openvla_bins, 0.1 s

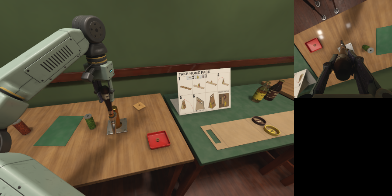R -170 -4 478, 0 81 59, -98 -12 16, 32. Base. Camera 1362, 0 -80 -60

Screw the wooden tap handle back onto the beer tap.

128 128 128 128 128 128 0 128 128 128
